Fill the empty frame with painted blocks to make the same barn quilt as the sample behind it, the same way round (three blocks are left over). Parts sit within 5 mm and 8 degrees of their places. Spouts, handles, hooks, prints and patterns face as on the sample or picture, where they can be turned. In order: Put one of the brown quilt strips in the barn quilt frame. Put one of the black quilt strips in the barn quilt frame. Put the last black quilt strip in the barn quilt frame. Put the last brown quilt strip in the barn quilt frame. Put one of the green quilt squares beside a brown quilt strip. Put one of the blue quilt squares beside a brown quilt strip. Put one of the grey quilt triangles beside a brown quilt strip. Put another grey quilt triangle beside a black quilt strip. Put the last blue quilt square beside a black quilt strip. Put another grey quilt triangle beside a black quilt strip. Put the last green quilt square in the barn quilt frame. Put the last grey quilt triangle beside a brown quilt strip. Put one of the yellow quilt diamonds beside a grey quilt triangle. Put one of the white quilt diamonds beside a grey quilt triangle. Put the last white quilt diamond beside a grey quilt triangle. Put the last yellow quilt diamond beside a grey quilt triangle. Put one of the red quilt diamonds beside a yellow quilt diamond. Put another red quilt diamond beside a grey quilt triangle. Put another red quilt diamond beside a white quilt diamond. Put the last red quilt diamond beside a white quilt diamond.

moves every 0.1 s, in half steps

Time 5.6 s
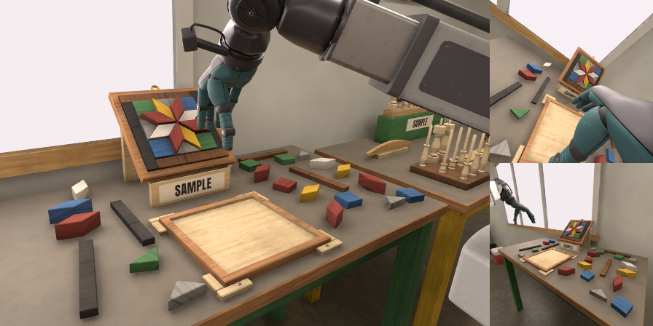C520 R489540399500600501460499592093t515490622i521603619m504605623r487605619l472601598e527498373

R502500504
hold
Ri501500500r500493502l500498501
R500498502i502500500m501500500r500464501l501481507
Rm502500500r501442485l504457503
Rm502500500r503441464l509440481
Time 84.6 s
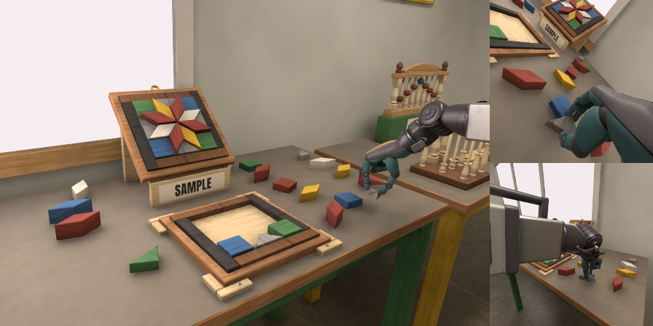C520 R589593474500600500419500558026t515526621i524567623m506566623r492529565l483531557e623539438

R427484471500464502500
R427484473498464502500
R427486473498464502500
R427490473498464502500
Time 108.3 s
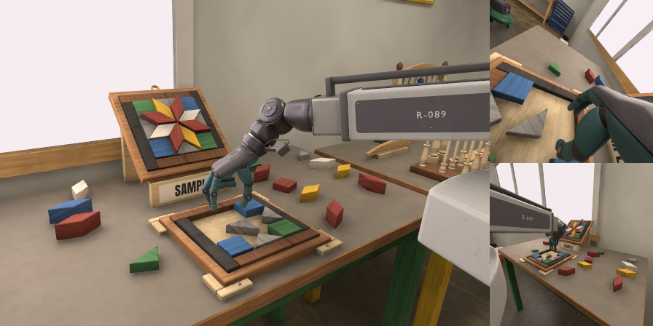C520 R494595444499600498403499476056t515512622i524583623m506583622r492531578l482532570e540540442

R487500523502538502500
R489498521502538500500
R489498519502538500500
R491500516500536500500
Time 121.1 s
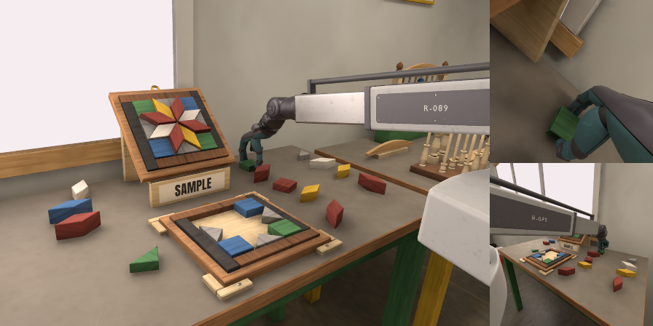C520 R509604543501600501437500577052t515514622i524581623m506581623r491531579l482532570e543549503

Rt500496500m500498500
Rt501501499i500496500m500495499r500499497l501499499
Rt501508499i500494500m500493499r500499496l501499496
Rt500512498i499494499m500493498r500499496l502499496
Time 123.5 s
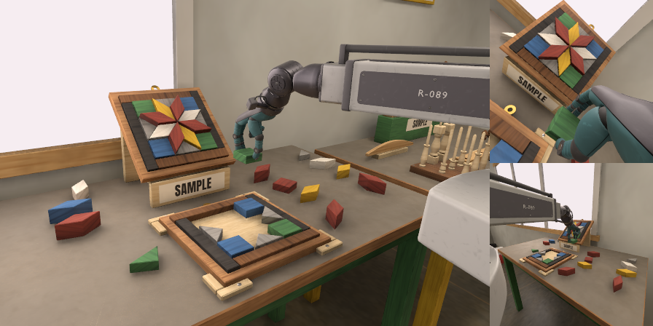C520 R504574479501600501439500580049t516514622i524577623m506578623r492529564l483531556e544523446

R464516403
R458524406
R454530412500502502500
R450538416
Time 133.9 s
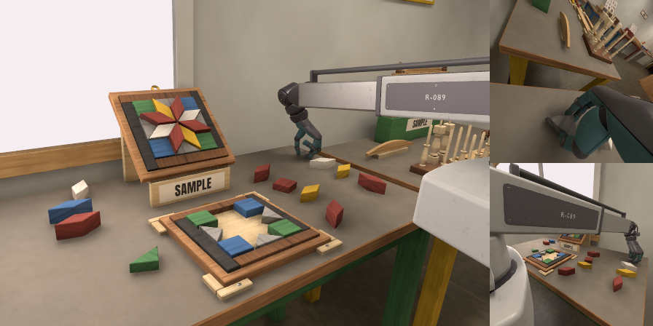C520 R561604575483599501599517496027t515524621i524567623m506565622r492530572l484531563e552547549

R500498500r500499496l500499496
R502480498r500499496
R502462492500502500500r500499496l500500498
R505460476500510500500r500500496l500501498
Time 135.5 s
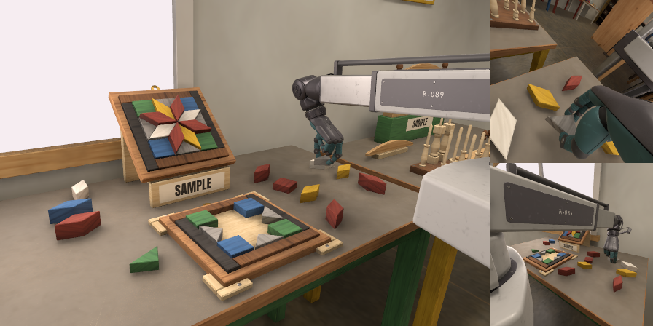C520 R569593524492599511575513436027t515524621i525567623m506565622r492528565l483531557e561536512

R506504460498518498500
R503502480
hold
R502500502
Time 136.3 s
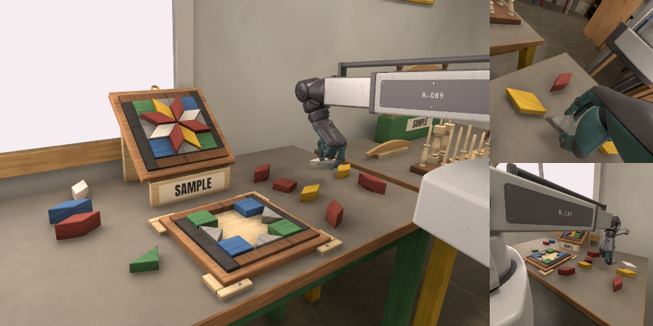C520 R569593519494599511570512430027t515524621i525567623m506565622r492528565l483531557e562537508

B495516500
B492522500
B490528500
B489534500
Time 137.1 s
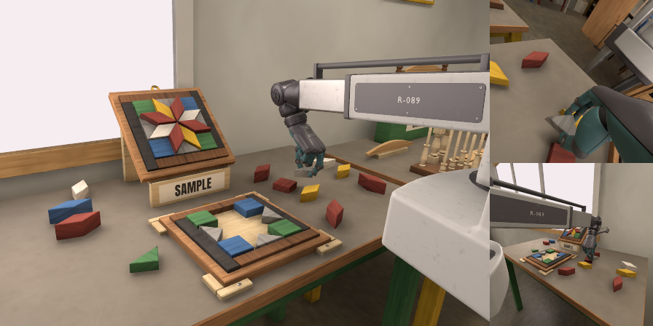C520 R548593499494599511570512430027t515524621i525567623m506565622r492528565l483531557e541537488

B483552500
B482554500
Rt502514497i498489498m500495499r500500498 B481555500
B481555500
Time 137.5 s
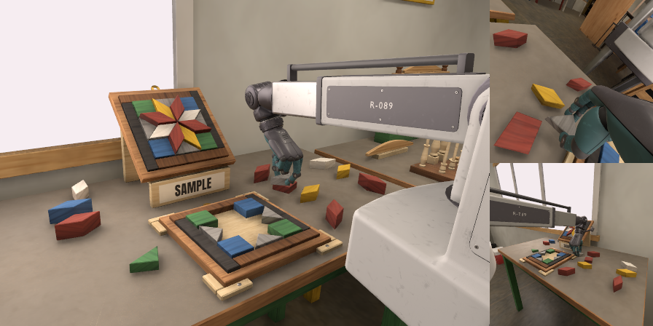C520 R529593482494599511570512430027t515524621i525567623m506565622r492528565l483531557e522537472

B482553500
B483551500
B483549500
B484546500
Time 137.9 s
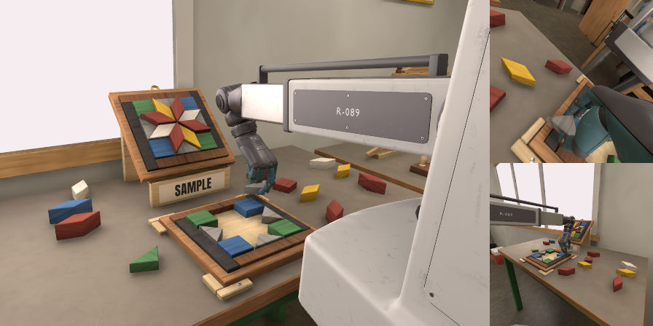C520 R512593466494599511570512430027t515524622i525566623m506565623r492528564l483531556e505537455

B486543500
B488538500
B489532500
B491526500
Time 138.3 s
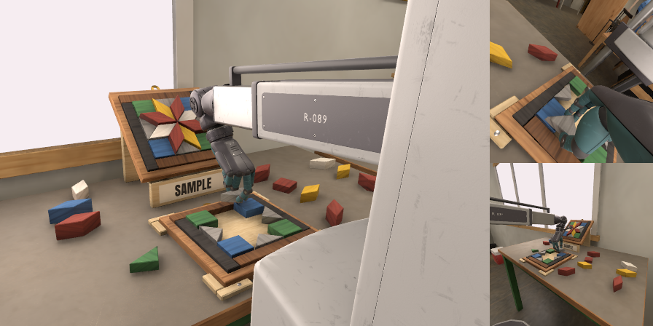C520 R498593454494599511570512430027t515524622i525566623m506565623r492528564l483531556e492537443

B493520500
B495514500
B498507500
hold
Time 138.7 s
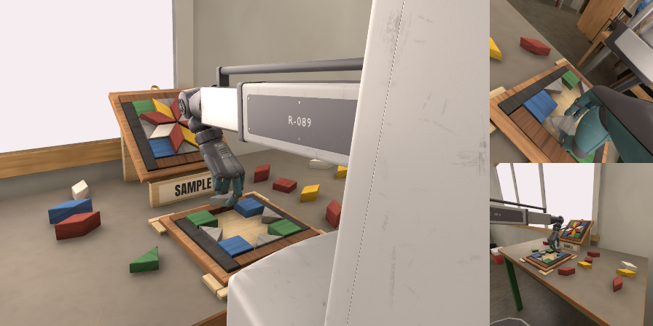C520 R493593449494599511570512430027t515524622i525566623m506565623r492528564l483531556e487537439

hold
hold
hold
R496508500500502500500
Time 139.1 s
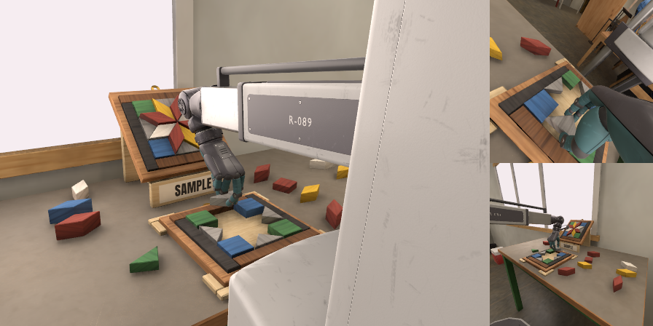C520 R493593449494599511570512430027t515524622i525566623m506565623r492528564l483531556e487537439

R494516500500504500500
R494520502
R498522502500502500500
R500522502
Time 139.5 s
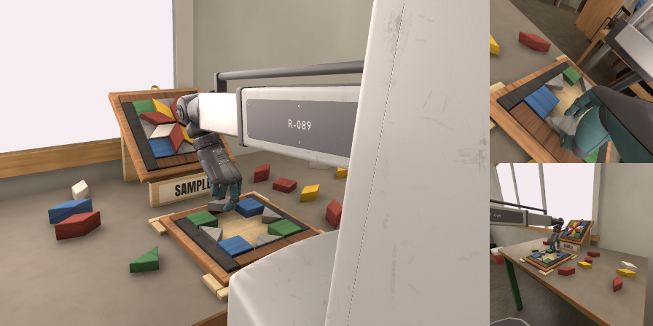C520 R492597449494599511569512428027t515524622i525566623m506565623r492528564l483531556e486540439

R502518502
R502510502
hold
hold
R498500502t502511498i498492498m500496499
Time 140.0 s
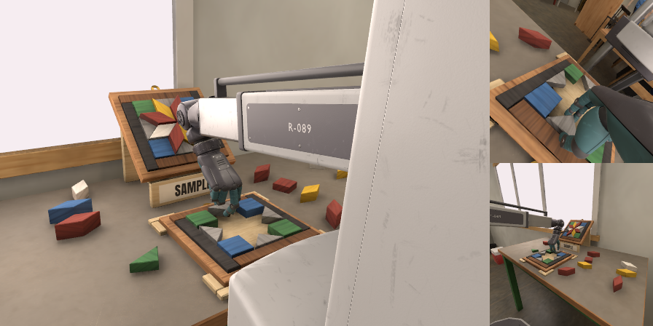C520 R492600449494599511569512428027t515524622i525566623m506565623r492528564l483531556e486543439

R498502502t501504499i499497499m500499499r500500499
R498502502t500500499i500501500m500501500r499500500
Rt500499500r499500500
Ri500501500m500501500r500500499
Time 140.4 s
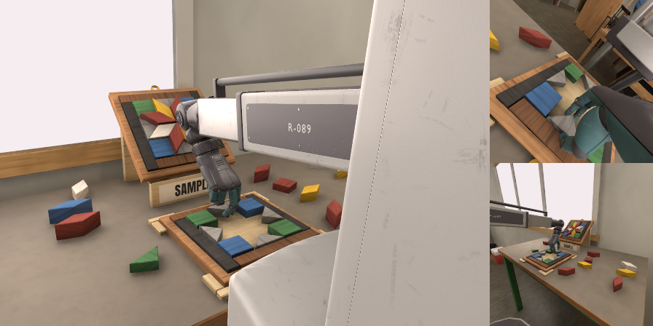C520 R492600449494599511569512428030t515522622i525568623m506566623r492528565l483531557e485543440

Rt500499500m500501500r501500500
R500498502t500497500i500503500m500503500
R500494502t500494500i500508500m500510500r500500503l500500504
R504478504498498500500t500492500i499511500m500512500l500500505
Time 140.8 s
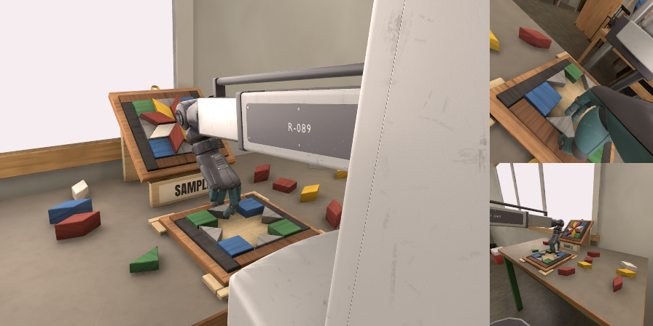C520 R492600449494599511569512428037t515519622i525572623m506570623r493528566l483531558e485542440

R508464508498494500500t500491500i499511500m500512500r499502508l499501509
R517470515500486500500t500490500i499510500m500511500l500500505
R525482523500478498500t500494500r499501505
R533490533500472498500t500498500r500501503l500501502
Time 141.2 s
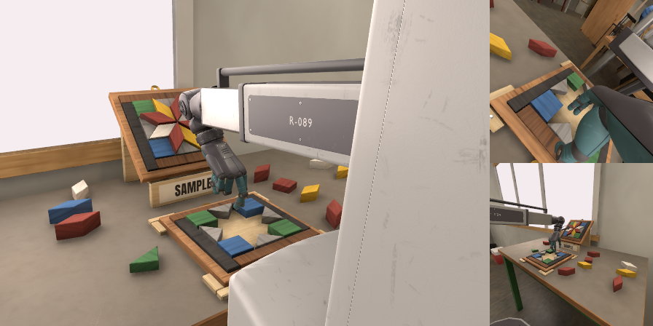C520 R495593452494599510576511436062t515508622i524585623m506585623r492530574l482531565e487537441

R540496538500466498500t500501500r500501503l500502504
R544498540498464498500r500501503l500501506
R546496540498464498500
R544496542500462498500l500500502
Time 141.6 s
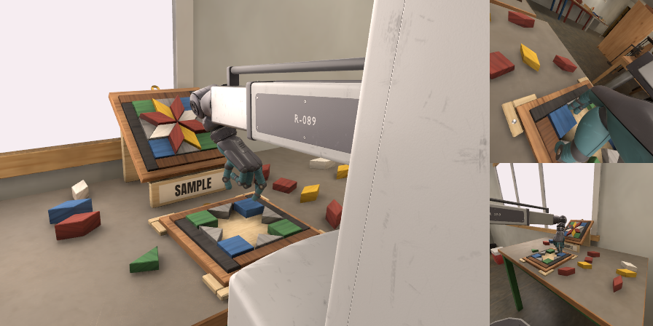C520 R504592460492599506590510457062t515509622i524586623m506586623r492531578l482532570e493537443

R544498542500462498500
R544498540500462498500
R544498540502462498500l500500501
R544498540502462498500
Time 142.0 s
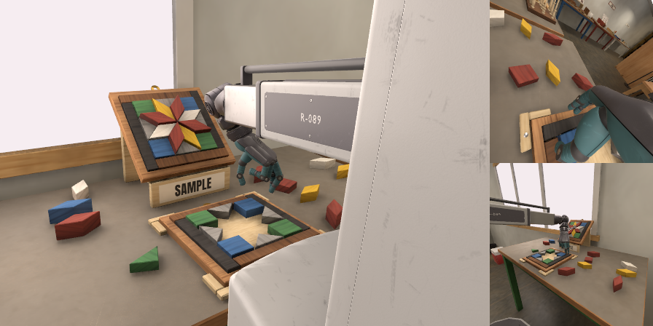C520 R514592469492600504598509485062t515509622i524586623m506586623r492531578l482532570e500536445

R544498540500462498500
R544498542500464498500
R544500542502464498500
R544500540502462498500
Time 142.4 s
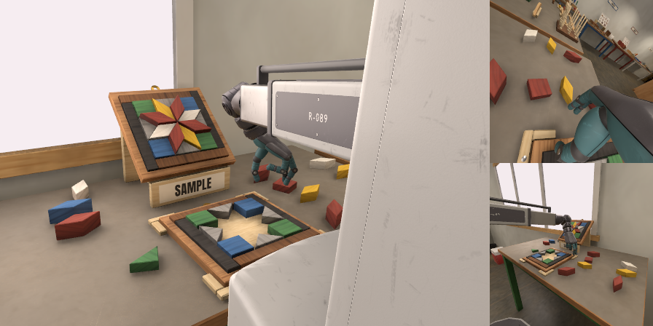C520 R523591478492600501599507513062t515509622i524586623m506586623r492531578l482532570e508536447

R544500540502462498500
R544500540502462498500
R544500542502462498500
R544500540500462498500
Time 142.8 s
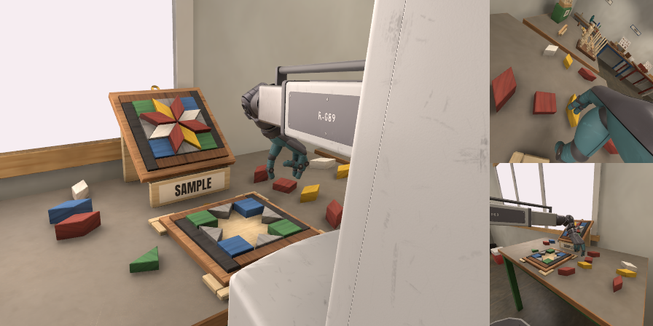C520 R533591486494600499591506541062t515509622i524586623m506586623r492531578l482532570e518536448

R544502540502462500500
R544502540502462500500
R542500540502464498500
R542500542502464498500
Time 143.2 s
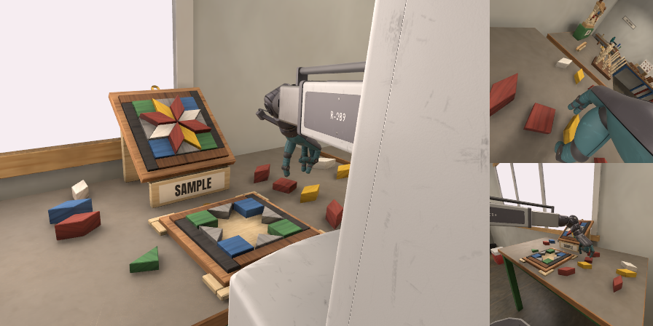C520 R542591495496600497576505565062t515509622i524586623m506586623r492531578l482532570e530536451

R544502540502462500500
R544502540502462500500
R542502540502462500500
R542502540504462500500
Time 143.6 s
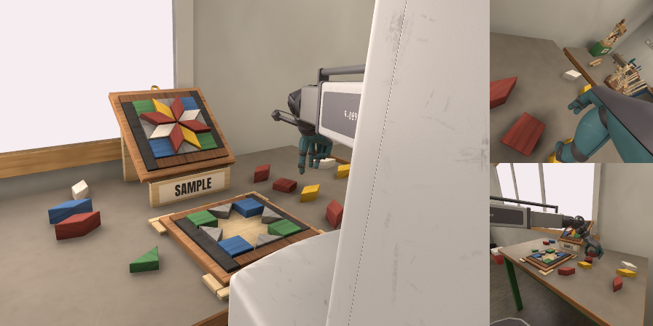C520 R552591503497600496554505584062t515509622i524586623m506586623r492531578l482532570e543537455

R544502540504464498500
R544502540502464498500
R544502540502462500500
R544502540502462500500
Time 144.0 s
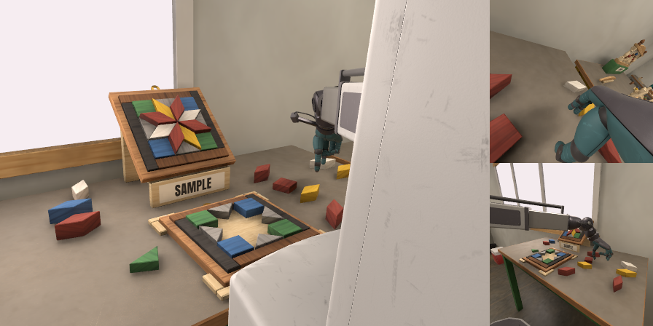C520 R562592512499600497529503596062t515509622i524586623m506586623r492531578l482532570e556537461

R544502540502462500500
R542504540502462500500
R542504540502464500500
R542504538502464500500
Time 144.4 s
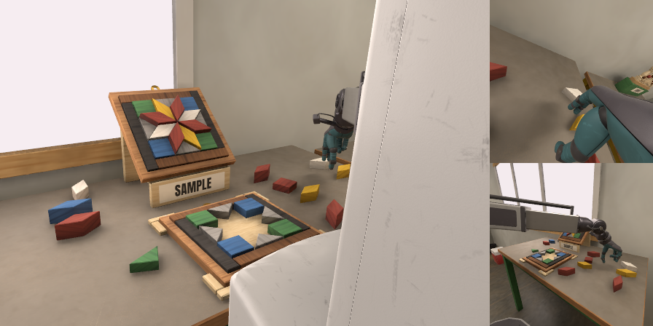C520 R571592520500600498501502600062t515509622i524586623m506586623r492531578l482532570e571538469

R544504538502462500500
R544504540502462500500
R542504540502462500500
R540504536502464500500
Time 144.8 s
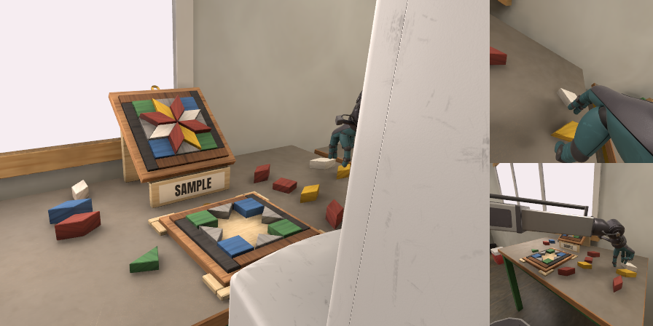C520 R581593529500600499472501596062t515509622i524586623m506586623r492531578l482532570e586540480

R537506532502468500500
R529510527502474500500
R521514521502482500500
R511510512500490500500
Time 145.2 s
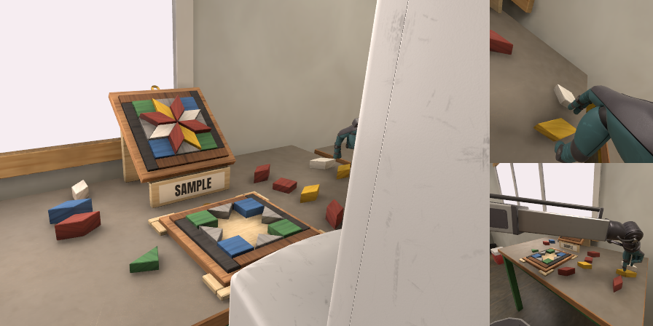C520 R587595535500600500453500588062t515509622i524586623m506586623r492531578l482532570e596542488

hold
hold
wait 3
R498500500
hold
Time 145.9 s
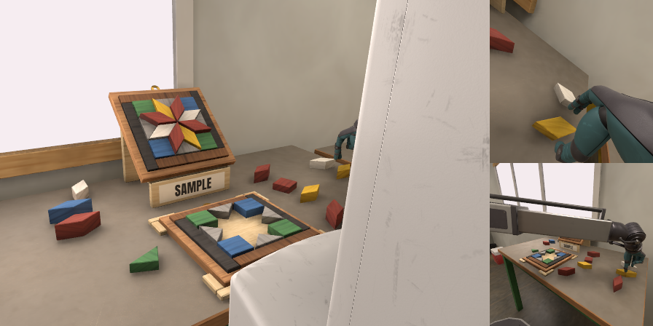C520 R588596535500600500452500588062t515509622i524586623m506586623r492531578l482532570e597542489

R498500500
R498500500
hold
R498500500
R498508500t500503500i500499500m500496500
R498522500t500507500i500496500m500493500
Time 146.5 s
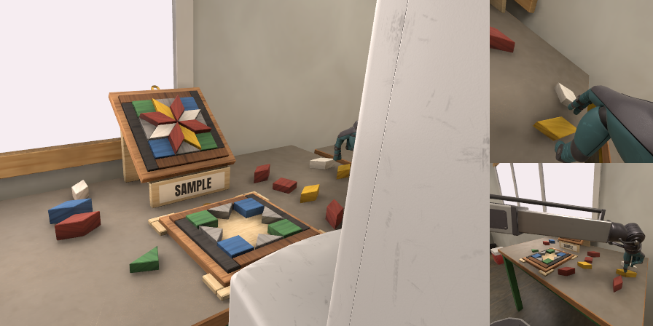C520 R588597535500600500452500588059t515511622i523585623m506584623r492531578l482532570e597543489

R498528500t500510500i500493500m500490500
R498524500t500509500i500491500m500490500
R498516500t500506500i500492500m500493500
Rt500504500i500493500m500495500
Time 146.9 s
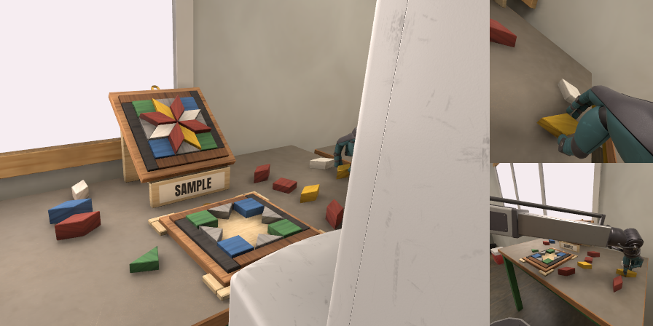C520 R587602535500600500452500588039t515521622i523575623m506573623r492531578l482532570e597547489

Rt500504500i500493500m500496500
R500500500t500501500m500499500
Rt500499499i500495499m500497499r500500499l501500500
Rt501506498i499493499m500494498r500499496l501500497
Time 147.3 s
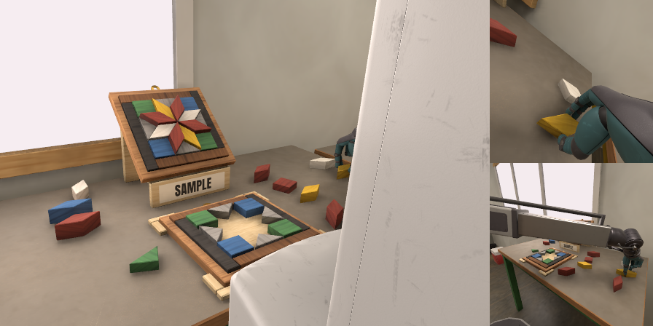C520 R588602535500600500452500588036t515520622i524570623m506571623r492531578l482532570e597547489

Rt501512497i499493499m500493498l502499496
Rt501513497r500499496l502499496
Rt501516496i500491498m499492498r500499496l502499496
Ri500490498r500499496l501499496
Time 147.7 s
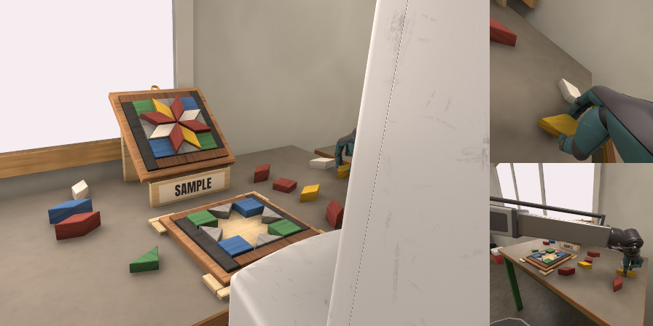C520 R588602535500600500452500588033t515521622i524569623m506569623r492530573l483531564e597547489

Rr500499496l501499496
R498488500t502514497i499491499m500492498r500499496l501500496
R494466498r500499496
R483458487500492500500t502515497r500499496l500500498
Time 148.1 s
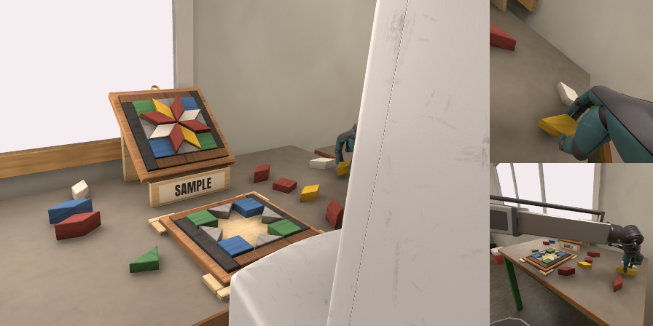C520 R587597534500600500451500587033t515520622i524568623m506569623r492529569l484530560e596544488

R469464467500482500500t501516496r500499496l500500498
R452470452500474500500t501514497r500500496
R435478439500468500500t501513497i499492498m500494498l500501499
R429484433500464500500t501512497r500500497l500501499
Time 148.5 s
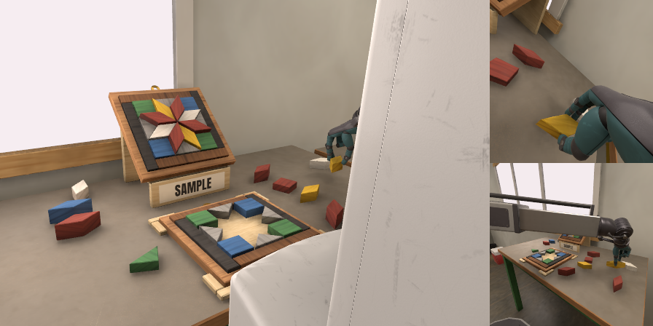C520 R575591523501600501434500575033t515520622i524568623m507569623r492528565l483531557e591539482

R427486429500462500500i499493499r500500497
R429488429498462500500t502516496i499492499m499493498
R427492429498462502500t502517496r499501498
R427496429498462502500
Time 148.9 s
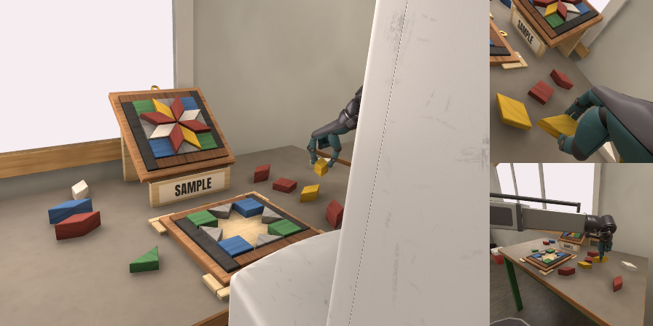C520 R560589507500600501416500554033t515520622i524568623m506569623r492529564l483531556e581536472

R425496429498462500500t501514497
R427496429498462500500
R427498429498462502500t501512497m500494498r500500499
R429500429498462502500i499493498
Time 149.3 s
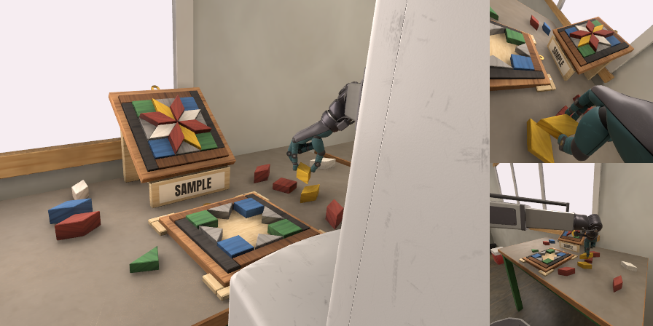C520 R544588492500600501404500528034t515520622i524568623m506569623r492529564l483531556e569535464

R427500429498462500500t501512498
R427500429498462500500t502514497
R427500429498462500500t502516496i499492499m499493498
R427500431498462502500t502517496
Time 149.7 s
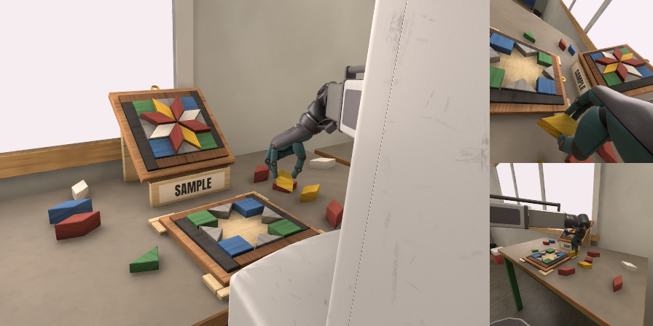C520 R528588476501600501400501500033t515520622i524568623m506569623r492529564l483531556e556535456

R427502431498460502500
R427504429498462500500i498491498
R429504429498462500500t501514497
R429506429498462500500
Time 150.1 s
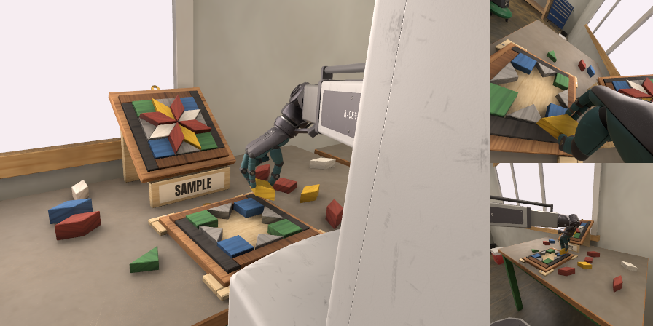C520 R512588461500600501404501471033t515520622i523568623m506568623r492529564l483531556e542535448

R427506431498462500500
R427506433498462502500t501516497m500493498
R431506435498464502500
R442508445498470500500
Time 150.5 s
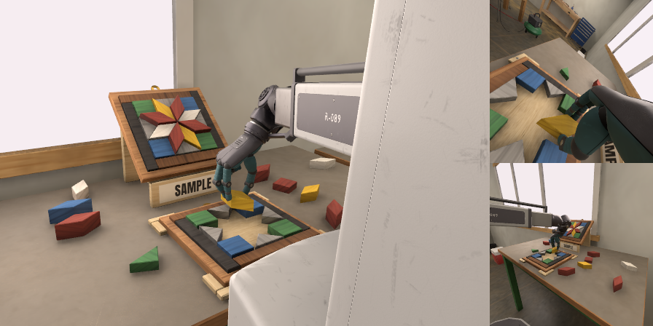C520 R497590446500600500416500446033t515520622i523568623m506568623r492529564l483531556e526536441

R456510458498478500500
R473508475498486502500t501515497
R489504488
Rt501514497i500492499m500494498
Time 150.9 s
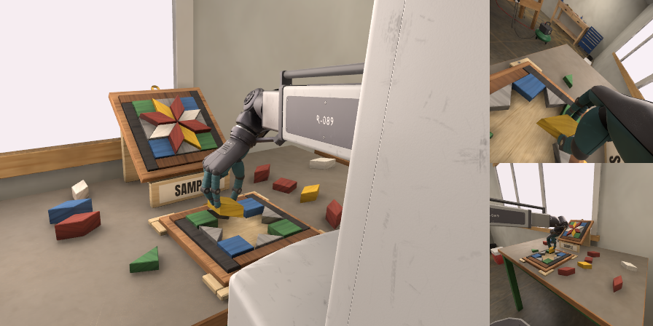C520 R492591441500600500421500439033t515520622i523568623m506568623r492529564l483531556e519537437

R500500502
hold
Rt501512497i499493498
Rt500511498i499494499m500495499
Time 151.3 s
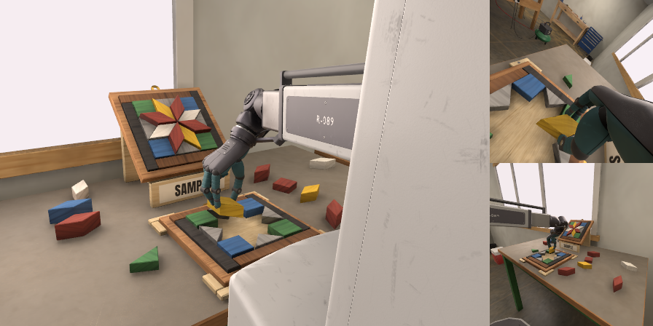C520 R492591441500600499421499439034t515520622i524568623m506568623r492529564l483531556e519537438

R502500502t500510498
Rt501514497i499493499m500495498
Rt501512497
Rt501511498i499494499
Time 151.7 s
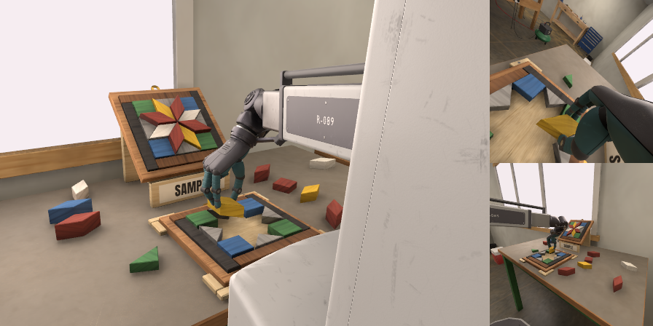C520 R492591441500600499421499439034t515520622i524568623m507569623r492529564l483531556e519537438

Rt501510498
R500502502t501514497i499493499
R500508502500502500500
R500514500500504500500
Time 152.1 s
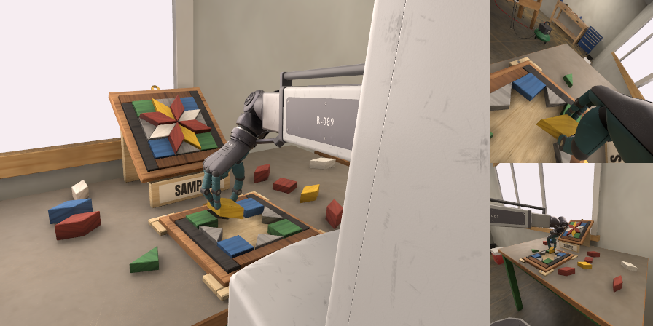C520 R492592441500600499420499440034t515520622i524568623m507569623r492529564l483531556e519538438

R500520500500504500500t501512497
R500524500
R500522502t502511498
R500518502
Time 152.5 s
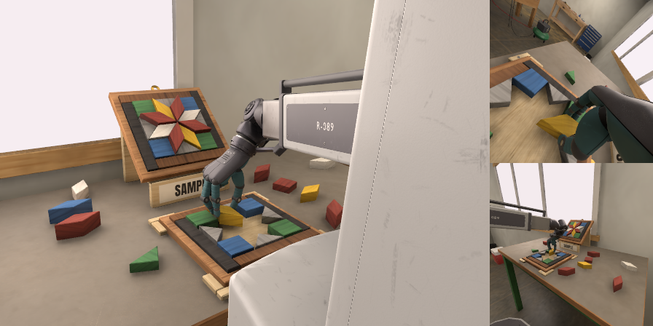C520 R492597441500600499419499441034t515520622i524568623m507569623r492529564l483531556e519542437

R500510502
Rt501513497
hold
hold
R498500502t500507499i500496500m500497500
